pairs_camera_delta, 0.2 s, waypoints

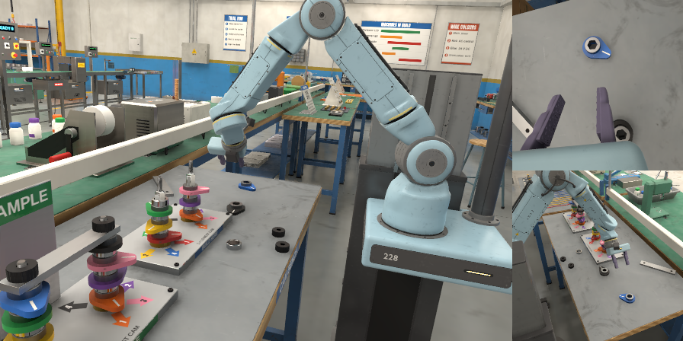R -49 -23 1138, 12 57 81, 97 12 -23, 46. Camera 404, 6 -96 -27

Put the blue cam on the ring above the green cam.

position x=+18 y=+8 z=+52 rotation rx=+0.2 ry=-4.0 rz=-0.6
